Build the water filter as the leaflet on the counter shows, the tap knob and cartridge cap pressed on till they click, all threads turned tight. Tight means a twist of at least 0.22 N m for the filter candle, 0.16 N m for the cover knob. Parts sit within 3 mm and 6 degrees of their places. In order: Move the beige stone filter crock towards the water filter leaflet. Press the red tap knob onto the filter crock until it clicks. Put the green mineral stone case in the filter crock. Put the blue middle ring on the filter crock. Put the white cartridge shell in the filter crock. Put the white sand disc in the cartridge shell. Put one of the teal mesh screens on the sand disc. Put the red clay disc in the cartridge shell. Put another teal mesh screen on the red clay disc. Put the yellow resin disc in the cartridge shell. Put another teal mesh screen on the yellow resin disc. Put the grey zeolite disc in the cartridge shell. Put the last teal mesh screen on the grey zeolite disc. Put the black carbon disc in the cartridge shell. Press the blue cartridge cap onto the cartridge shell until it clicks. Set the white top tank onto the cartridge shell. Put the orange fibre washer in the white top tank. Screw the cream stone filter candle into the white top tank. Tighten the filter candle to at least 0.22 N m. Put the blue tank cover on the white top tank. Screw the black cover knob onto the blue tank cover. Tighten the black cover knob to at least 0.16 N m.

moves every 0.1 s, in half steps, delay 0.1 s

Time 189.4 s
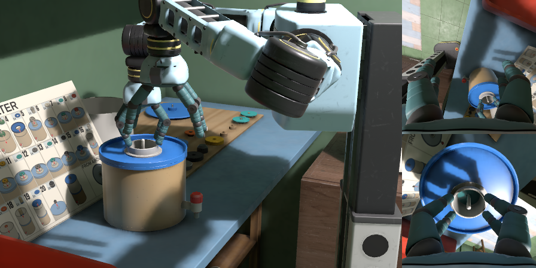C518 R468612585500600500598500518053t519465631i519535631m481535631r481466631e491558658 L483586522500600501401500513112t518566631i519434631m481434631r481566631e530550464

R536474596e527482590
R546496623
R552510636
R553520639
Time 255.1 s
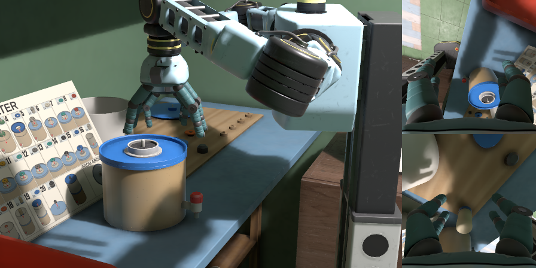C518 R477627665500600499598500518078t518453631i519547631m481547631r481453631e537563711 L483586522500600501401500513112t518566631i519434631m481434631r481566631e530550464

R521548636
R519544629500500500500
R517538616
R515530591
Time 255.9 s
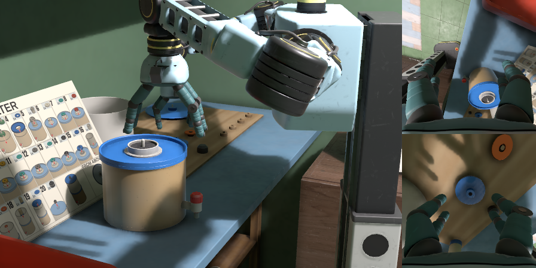C518 R481639699500600499598500518078t518453631i519547631m481547631r481453631e553564715 L483586522500600500401500513112t518566631i519434631m481434631r481566631e530550464

hold
hold
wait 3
R501498496
R501498494
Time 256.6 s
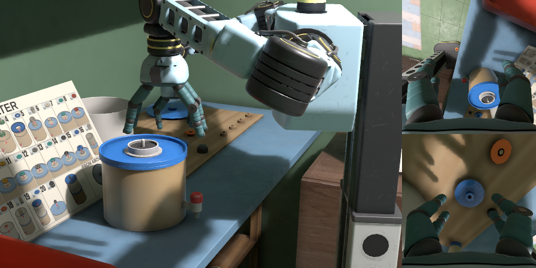C518 R481639700500600500598500518078t518453631i519547631m481547631r481453631e553564715 L483586522500600500401500513112t518566631i519434631m481434631r481566631e530550464

hold
hold
hold
R504518499
R504540501
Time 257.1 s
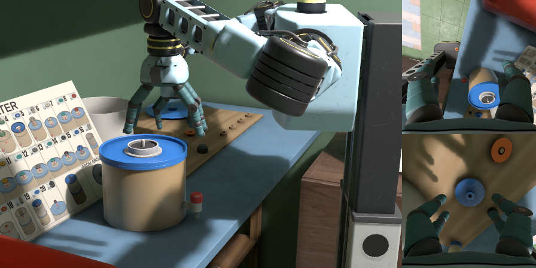C518 R481639699500600500598500518078t518453631i519547631m481547631r481453631e553564715 L483586522500600500401500513112t518566631i519434631m481434631r481566631e530550464

R504564501
R504574501
R504568499e474508498
R504552499502500500500
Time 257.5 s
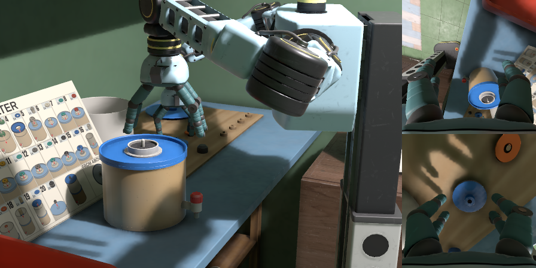C518 R481648699500600499598500518078t518453631i519547631m481547631r481453631e551565714 L483586522500600500401500513112t518566631i519434631m481434631r481566631e530550464

R504532499
hold
hold
Rt500505500i500495500m500494500r500504500
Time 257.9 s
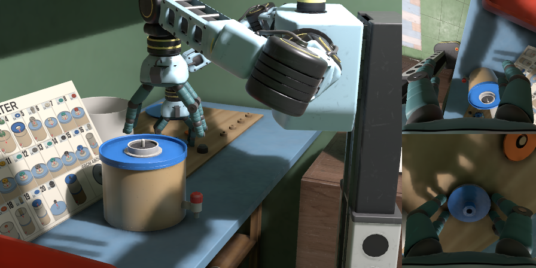C518 R482655699500600500598500518078t518453631i519547631m481547631r481453631e548566714 L483586522500600500401500513112t518566631i519434631m481434631r481566631e530550464

hold
Rt500505500
Rt500505500i500495500m500495500r500505500
Rt500505500i500495500m500495500
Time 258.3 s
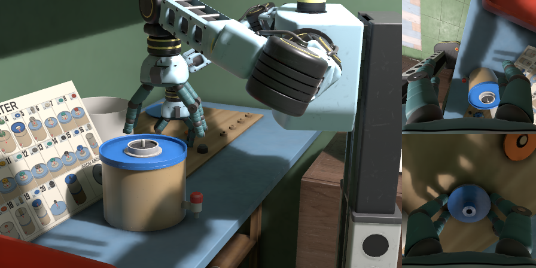C518 R481655699500600500598500518070t518458631i519544631m481542631r481455631e548566714 L483586522500600500401500513112t518566631i519434631m481434631r481566631e530550464

Rt501500500i500499500m500495500r500505500
Ri500501500m500499500r500505500
Ri500501500r500505500
Rm500501500r500505500
Rr500505500
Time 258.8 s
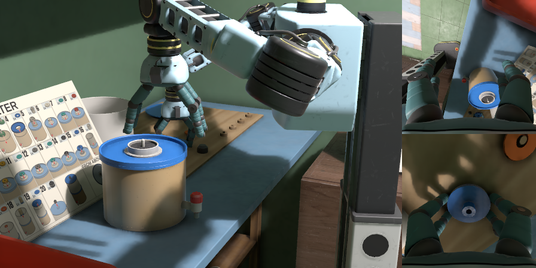C518 R481655699500600500598500518070t519458631i519544631m481541631r481459631e549566714 L483586522500600500401500513112t518566631i519434631m481434631r481566631e530550464

Rt499503500i500497500m500496500r500503500
Rt499506500i500491500m500490500r500508500
Rt500509500i500485500m500485499r500513499
Rt500509499i500485499m500485498r500515498
Ri500487499
Ri500488499
Rm500486499r500514499
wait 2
R501474496
R501450488
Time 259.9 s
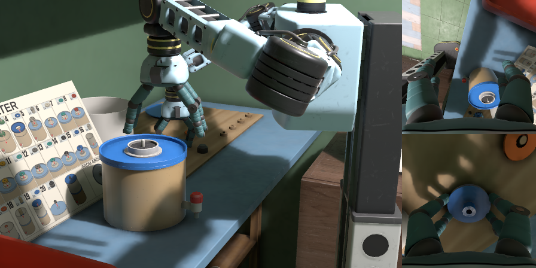C518 R482655699500600500598500518065t519460631i519541631m481539631r481461631e548566714 L483586522500600500401500513112t518566631i519434631m481434631r481566631e530550464

R495430458
R492428425
R488430395
R486436378
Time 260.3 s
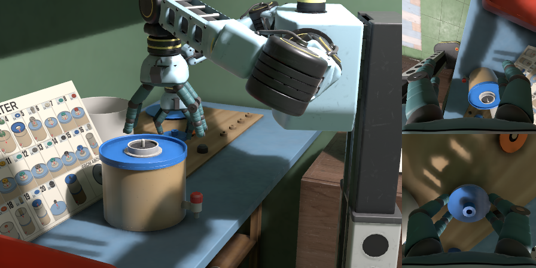C518 R481646694500600500598500518065t519460631i519541631m481539631r481461631e550564714 L483586522500600500401500513112t518566631i519434631m481434631r481566631e530550464

R485438372
R484438369
R486438370
R486438368
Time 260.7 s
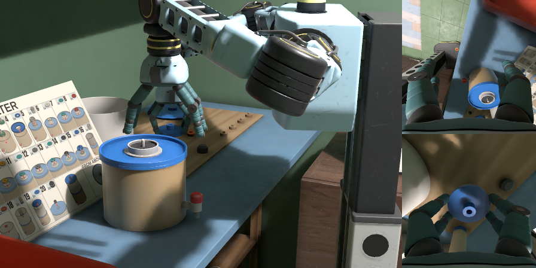C518 R478636675500600501598500518065t519460631i519541631m481539631r481461631e542564713 L483586522500600500401500513112t518566631i519434631m481434631r481566631e529550464

R486440368e409488466
R486440368e403484456
R484440369e403480450
R486440370
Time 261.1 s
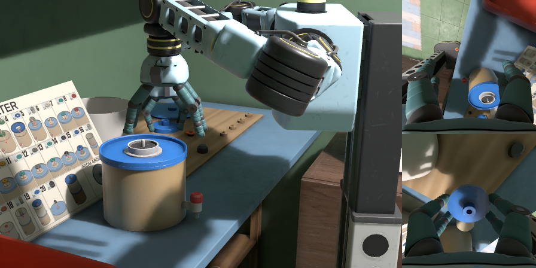C518 R476626653500600501598500518065t519460631i519541631m481539631r481461631e528563708 L483586522500600500401500513112t518566631i519434631m481434631r481566631e530550464

R486442368
R486442368
R487446366
R485448366
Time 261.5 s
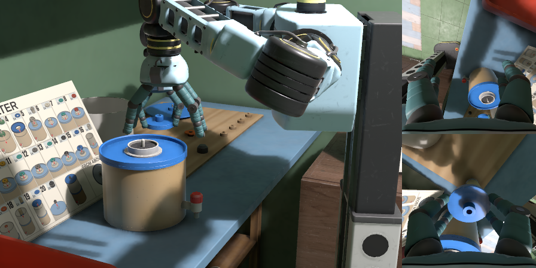C518 R473617632500600501598499518065t519460630i519541631m481539631r481461631e513560697 L483586522500600500401500513112t518566631i519434631m481434631r481566631e530550464

R485454364498500502500
R485456364
R486460362e440476384
R487464364e449478380
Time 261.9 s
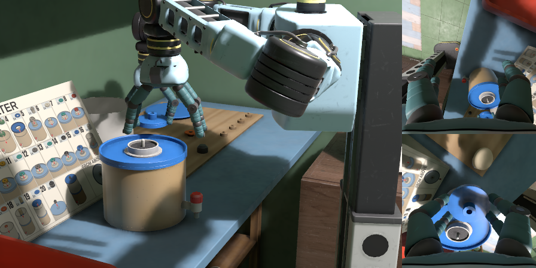C518 R470609611501600501598499517065t519460630i519541631m481539631r481461631e500557681 L483586522500600500401500513112t518566631i519434631m481434631r481566631e530550464

R488472380e461482389
R491478402e474486406
R495484431
R497490458
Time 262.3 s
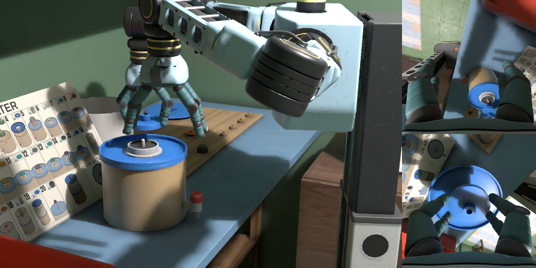C518 R468604590501600501598499518065t519460630i519541631m481539631r481461631e492553662 L483586522500600500401500513112t518566631i519434631m481434631r481566631e530549464

R498494481
R500496492
hold
hold
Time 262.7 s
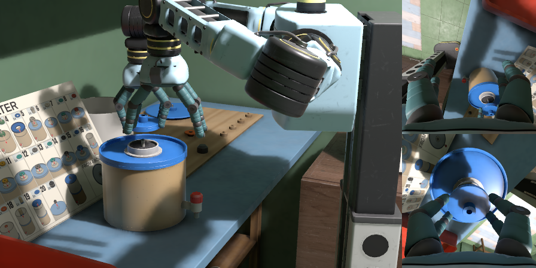C518 R468603584500600500598500518065t519460630i519541631m481539631r481461631e491552657 L483586522500600500401500513112t518566631i519434631m481434631r481566631e530549464

hold
hold
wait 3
R503500505
hold
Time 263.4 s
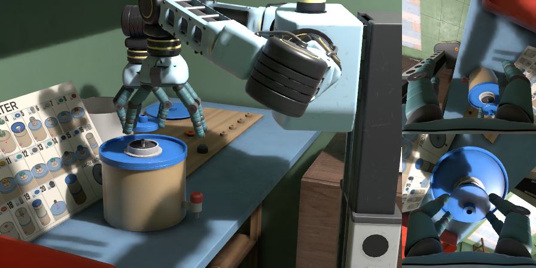C518 R467603584500600500598500518065t519460630i519541631m481539631r481461631e491552657 L483586522500600500401500513112t518566631i519434631m481434631r481566631e530550464

hold
R503498505
hold
hold
hold
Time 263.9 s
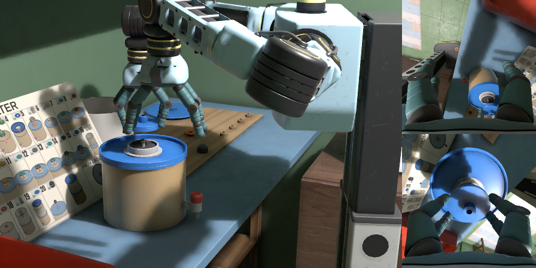C518 R468603585500600500598500518065t519460630i519541631m481539631r481461631e491552657 L483586522500600500401500513112t518566631i519434631m481434631r481566631e530550464

R502518498
R502538498
R502548498
R502546500
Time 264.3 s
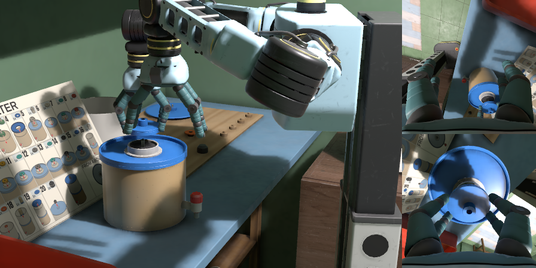C518 R468606584500600500598500518065t519460630i519541631m481539631r481461631e491553657 L483586522500600500401500513112t518566631i519434631m481434631r481566631e530550464

R504538501
R504532501
R504528501
R502524502
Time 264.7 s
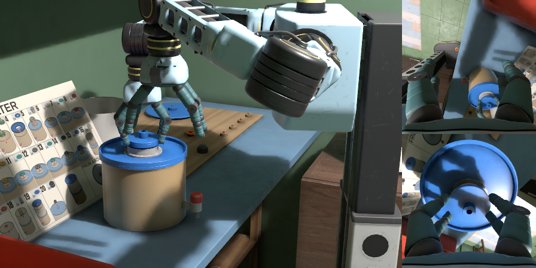C518 R468613584500600500598500518065t519460630i519541631m481539631r481461631e491557657 L483586522500600500401500513112t518566631i519434631m481434631r481566631e530550464

R502518502
hold
hold
hold
R503510503t500513500i500481498m500480497r500521497
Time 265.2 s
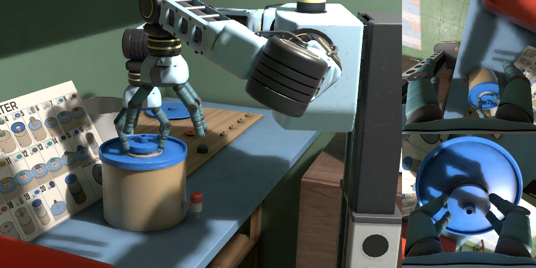C518 R468615584500600500598500518065t519460630i519541631m481539631r481461631e491558657 L483586522500600500401500513112t518566631i519434631m481434631r481566631e530550464

R503516503t500514499i500479497m500477496r500523496
R503518503
R502520502i500479497
R502512502
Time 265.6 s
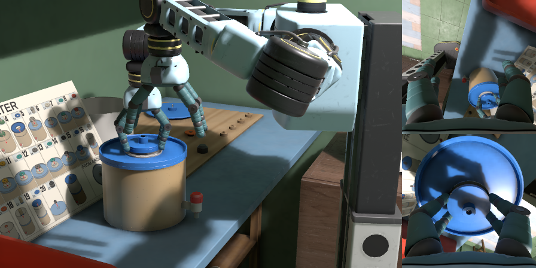C518 R468616584500600499598500518064t519460631i519540631m481538631r481461631e491558657 L484586522500600500401500513112t518566631i519434631m481434631r481566631e530550464

R502506502i500478497
R502502502
R502500502
hold
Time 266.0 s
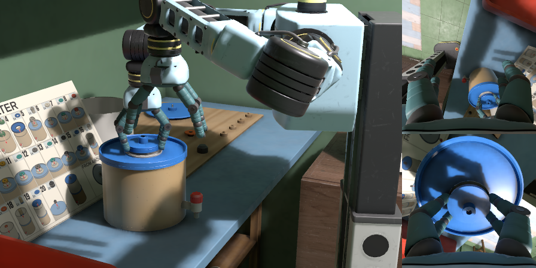C518 R468616584500600500598500518064t519460631i519540631m481538631r481461631e491558657 L483586522500600500401500513112t518566631i519434631m481434631r481566631e529550464

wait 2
R502510500
R502518500
R502522500
R502526502
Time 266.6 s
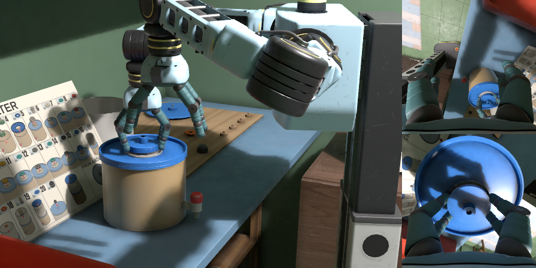C518 R468616584500600499598500518064t519460631i519540631m481538631r481461631e491558657 L484586522500600500401500513112t518566631i519434631m481434631r481566631e530549464

R502518502
R502510502
R502504502
R502502502
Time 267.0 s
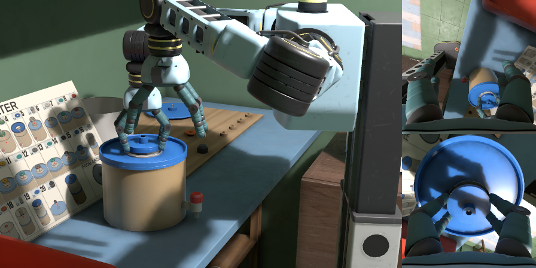C518 R468616584500600499598500518064t519460631i519540631m481538631r481461631e491559657 L484586522500600500401500513112t518566631i519434631m481434631r481566631e529549464

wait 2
R502510502
R502516502
R502524502
R502528502
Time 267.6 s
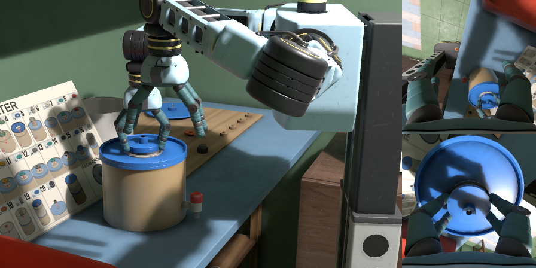C518 R468616584500600499598500518064t519460631i519540631m481538631r481461631e491559657 L484586522500600500401500513112t518566631i519434631m481434631r481566631e530550464

R502530502
R502526502
R502514502
R502502502
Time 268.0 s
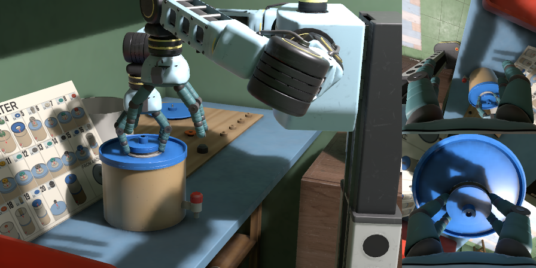C518 R468617584500600499598500517064t520460631i519540631m481538631r481462631e491559657 L484586522500600500401500513112t518566631i519434631m481434631r481566631e529549464

R502498502
R502496502
hold
hold
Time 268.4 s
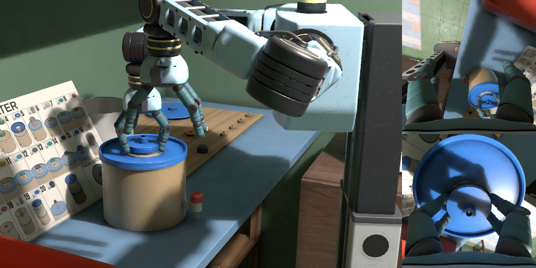C518 R468617584500600500598500518064t520460631i519540631m481538631r481462631e491559657 L483586522500600500401500513112t518566631i519434631m481434631r481566631e529550464

hold
Ri500479498m500478497r500521497
Rt500506499i500490499m500490499r500510499
Rt500499500i500501500m500501500r500499500
Rt500497500i500502500m500502500r500498500
Rt500496500i500504500m500504500r500496500
Rt500496500i500504500m500504500r500496500
hold
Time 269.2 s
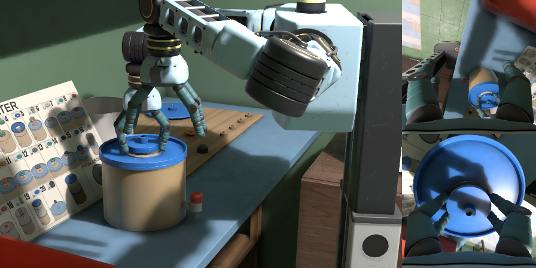C518 R467616584500600500598500518072t520456630i519544631m481542631r481458631e491559657 L483586522500600500401500513112t518566631i519434631m481434631r481566631e530550464

Rt500499500i500501500m500503500r500497500
Rt499500500
R504492501m500501500r500499500
R504482501
R503472503
R503470503502500500500
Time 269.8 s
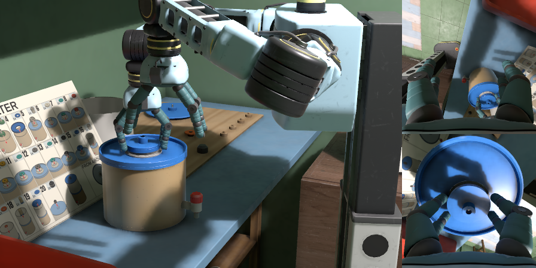C518 R468615584500600500598500518074t519455631i519545631m481544631r481455631e491558657 L483586522500600500401500513112t518566631i519434631m481434631r481566631e530550464

R502474502
hold
hold
Rt500502500i500499500m500498500r500502500
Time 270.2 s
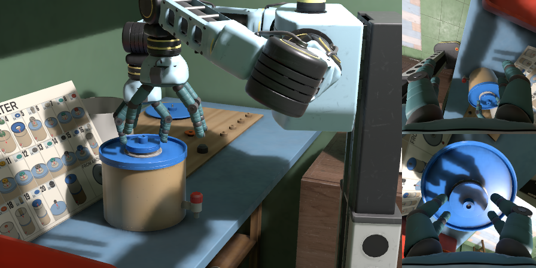C518 R468611584500600501598500518074t519455631i519545631m481544631r481455631e491556657 L483586522500600500401500513112t518566631i519434631m481434631r481566631e530550464

Rt500513500i500488500m500488500r500513500
hold
Rt500513500i500488500m500488500r500512500
Rt500512500i500488500m500488500r500512500
